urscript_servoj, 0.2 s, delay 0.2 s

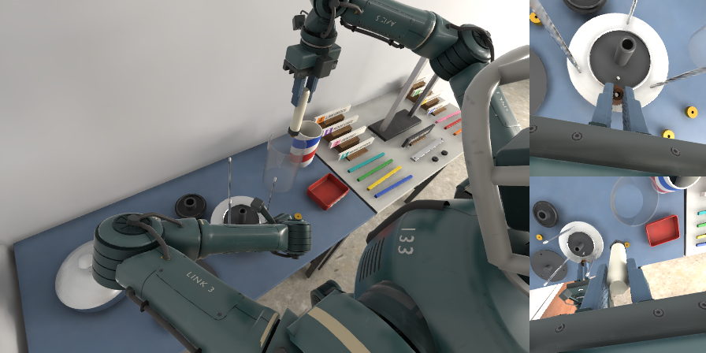R joints 115 22 -91 79 -69 102 -120, 486 -85 420, 0 0 -100, -1 -100 0, 25. L joints 84 27 -119 131 -149 86 -62, 374 86 121, 58 0 -81, 1 -100 0, 14. Torso joints 403. Base. Camera 122 315 766, 47 -43 -77, -56 -82 11
servoj([1.9991, 0.3832, -1.5939, 1.3787, -1.2055, 1.7737, -2.1025]) # right
rq_move(198) # right
servoj([1.4647, 0.4701, -2.0754, 2.2864, -2.6069, 1.4931, -1.0870]) # left
rq_move(223) # left
set_torso([0.403])
set_base([0.000, 0.000, 0.0000])

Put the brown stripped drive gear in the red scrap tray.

rq_move(221) # right
servoj([1.4536, 0.3042, -2.0586, 2.2497, -2.6216, 1.4878, -1.1403]) # left
rq_move(246) # left
